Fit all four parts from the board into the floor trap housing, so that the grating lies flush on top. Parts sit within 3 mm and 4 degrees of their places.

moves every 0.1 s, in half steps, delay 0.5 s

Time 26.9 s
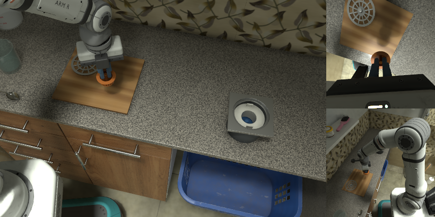C560 R467683382499600501597500523009e428562327

R604500477
R604500477
R604500477
R603502475
R603502475
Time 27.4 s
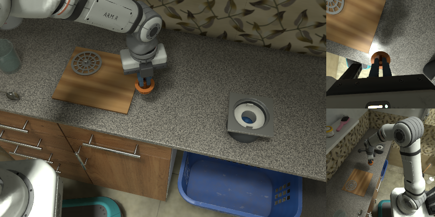C560 R495683376499600500597500523009e442567328

R604500477
R604500477
R604500477
R604502477
R604502477
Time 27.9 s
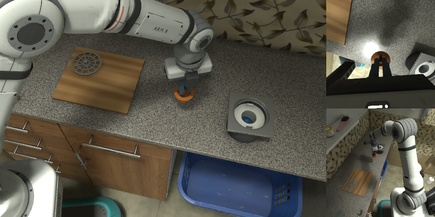C560 R523683370499600500597500523009e457575328

R598502479
R584510480
R564520485
R539524492
R519518495
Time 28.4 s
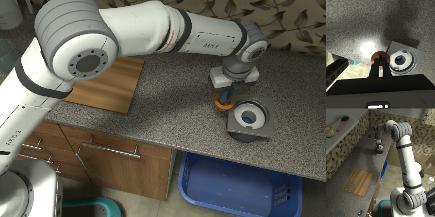C560 R551683364500600500597500523009e474589327

R506510498
hold
hold
hold
hold
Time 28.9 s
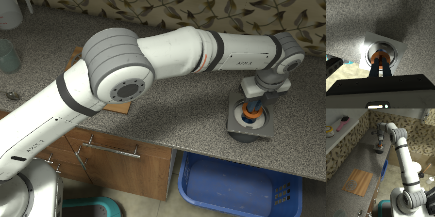C560 R566688360500600500597500523009e484601327

R498502501
R498506499
R498510499
R500512500
R500512500
R500510500
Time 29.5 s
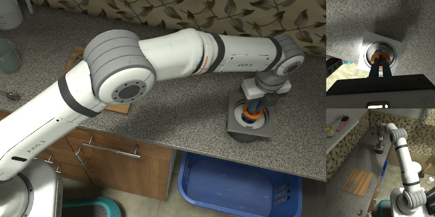C560 R566688360500600500597500523009e484601327

R500510500
R500510500
R500512500
R500510500
R500510500
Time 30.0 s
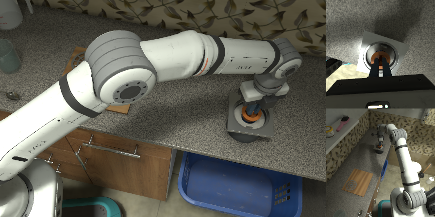C560 R566691360500600500597500523009e484602327

R500510500
R500512500
R500512500
R500512500
R500510500
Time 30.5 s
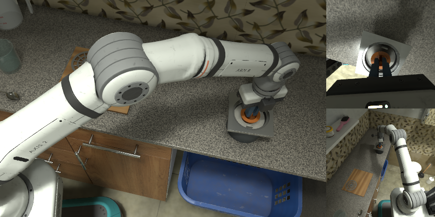C560 R566694360500600500597500523009e485603328

hold
hold
hold
R500500500498500501513
hold
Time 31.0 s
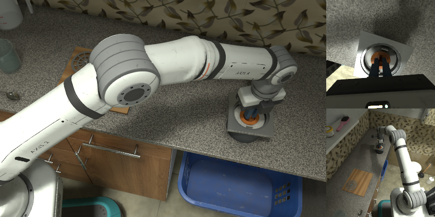C560 R566697360500600500597500523009e486604328

R500500500500500500500
hold
hold
hold
R500490500
R498478501
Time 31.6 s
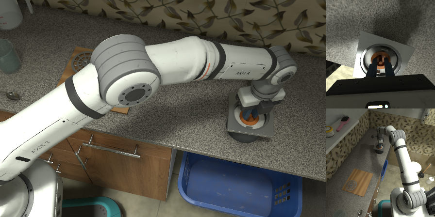C560 R566698360500600500597500523022e486605328

R491468504
R480466509500500500506
R454476520
R428492531
R410498542
R402498544
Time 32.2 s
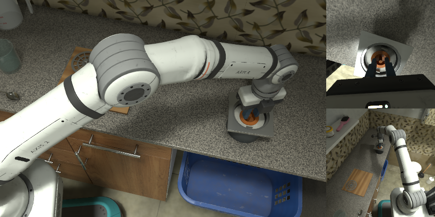C560 R565695360500600500597500523022e485603328

R398498545
R398498545
R399500547
R398500545
R398498545
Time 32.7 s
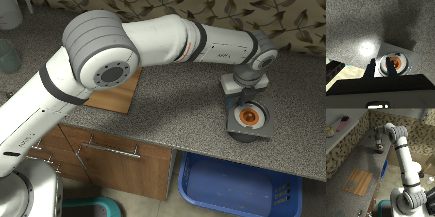C560 R549691368500600500597500523028e473589331

R400498545
R400500545
R400500545
R398498545
R398500545
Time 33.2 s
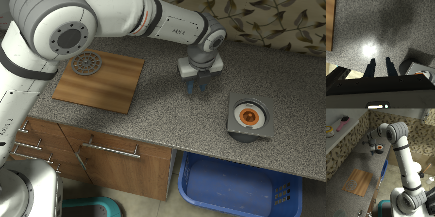C560 R521691380500600500597500523028e458579336

R398500545
R398500545
R401498547
R400500545
R398500545
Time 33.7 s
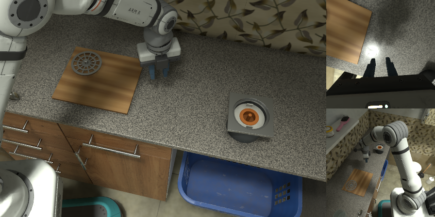C560 R494691392501600500597500523028e444573340

R398500545
R401510547
R406526543
R419544538
R435552527
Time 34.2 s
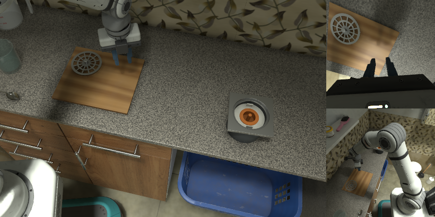C560 R467691404500600499597500523028e431571345

R461542516
R482524509
R495508503
hold
hold
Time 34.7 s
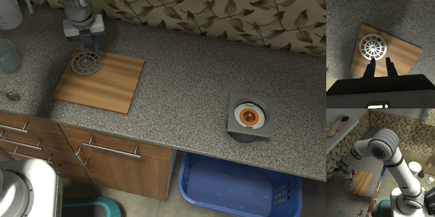C560 R443698415500600499597500523028e422574354

hold
R499504498
R499512498
R499524498
R500532500
R500532500
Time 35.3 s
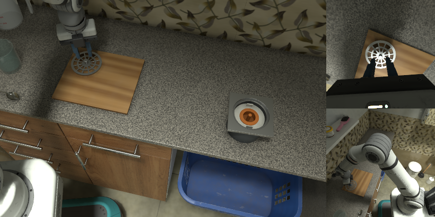C560 R439702417500600500597500523028e422576357

R500526500
R500516500
R499508498
hold
R500500500
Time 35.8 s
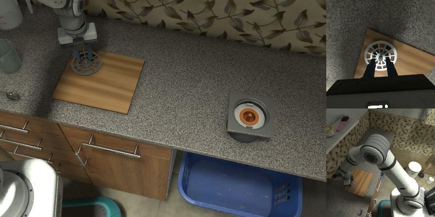C560 R439708417500600499597500523028e423579360

R500500500502500499472
hold
R500498500500500500500
hold
hold
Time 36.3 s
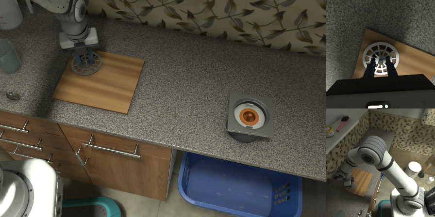C560 R439711417500600500597500523028e423580361

hold
hold
hold
R502492499
R505480497500498500500
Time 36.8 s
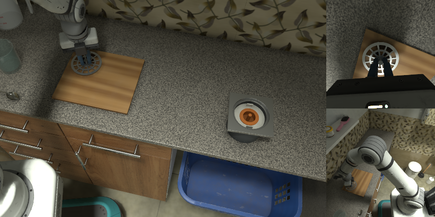C560 R439711417500600500597500523013e423580361

R518454491500490500500
R535430483500486500500
R556420475500490500500
R572424469
R584438464
R590454458
R596474456
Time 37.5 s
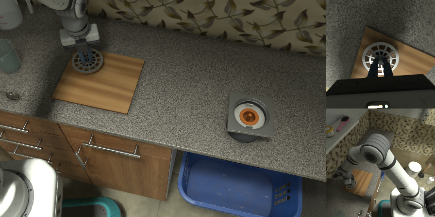C560 R442702415500600500596500528013e424576355

R600490455
R602498455
R602498455
R600498455
R600500455
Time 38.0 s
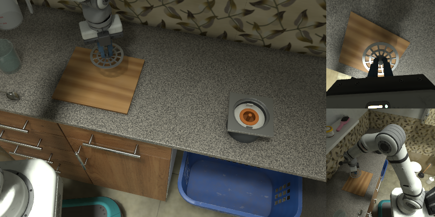C560 R465688405500600500595500530013e431570343

R600500455
R600500455
R600498455
R601498453
R601498453
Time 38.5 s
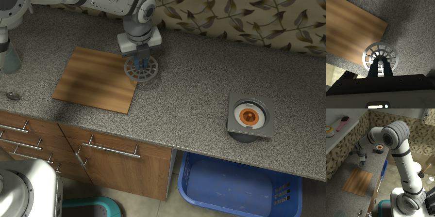C560 R492688393500600500595500530013e443572339

R600500455
R600500455
R600500455
R600498455
R600498455
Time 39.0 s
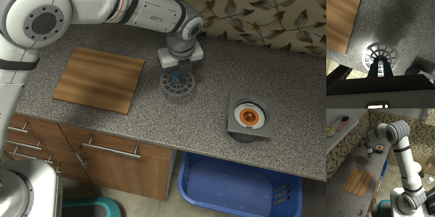C560 R519688381500600500595500530013e457578335

R598500456
R596500456
R581500462
R563500471
R539506484
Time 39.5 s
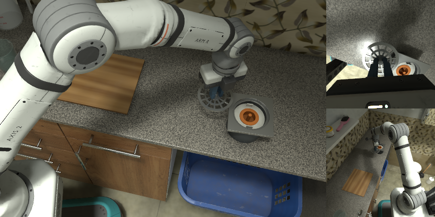C560 R546688369500600500595500530013e472588330

R520510491
hold
R500500500
hold
hold
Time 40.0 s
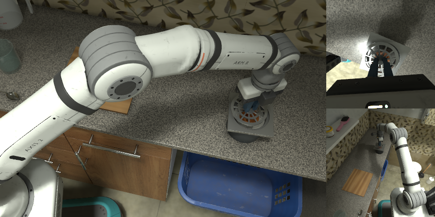C560 R565688360500600500595500530013e484601327

hold
R498500501
R498504501
R500506500
R500508500
R500508500
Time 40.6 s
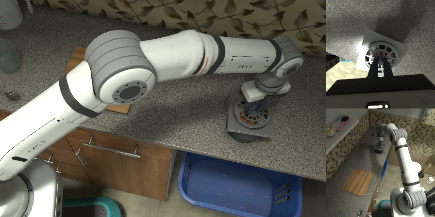C560 R566689360500600500595500530013e484602327

R498508501
R500506500
R500506500
R500504500
hold
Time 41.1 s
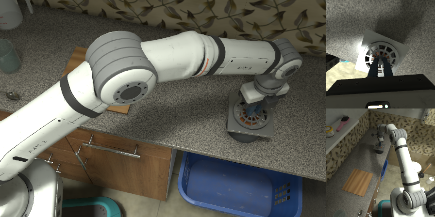C560 R566692360500600500595500530013e485602327

hold
R500502500500500500515
hold
hold
hold
R500494500
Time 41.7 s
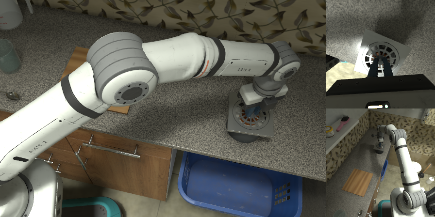C560 R566693360500600500595500530013e485603327

R500488500
R498468499
R495442497
R481420491500500500540
R461412479500500500540
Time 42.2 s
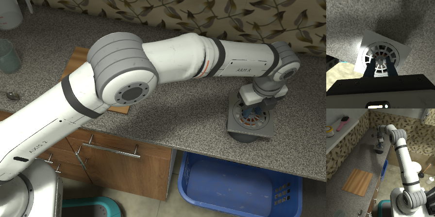C560 R566693360500600500595500530028e485603327

R440414470498500501540
R426422463498500501540
R417440460501500502540
R410460455501500502540
R414478456501500502540
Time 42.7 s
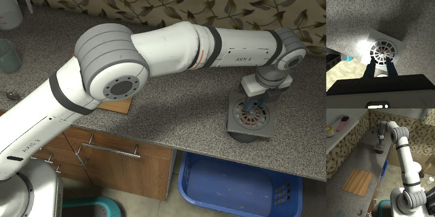C560 R562677358501600500595499530033e479593325

R426492463498500501540
R448500474498500501532
R470500487
R488500493
hold
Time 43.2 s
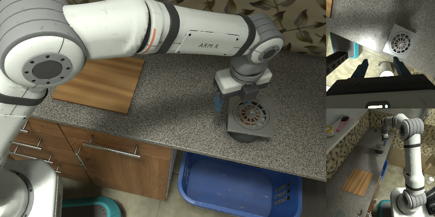C560 R540663347501600501595499530078e459572316

hold
hold
hold
hold
hold
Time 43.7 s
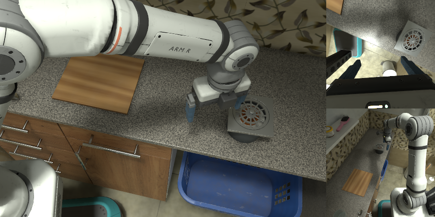C560 R532663343500600500595500530110e453568314

hold
hold
hold
hold
hold
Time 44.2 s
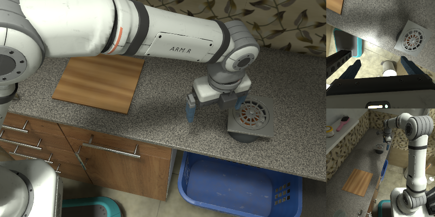C560 R532663343500600500595500530110e453568314

hold
hold
hold
hold
hold
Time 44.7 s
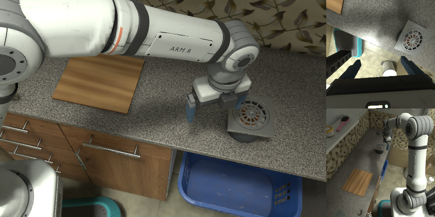C560 R532663343500600500595500530110e453568314

done
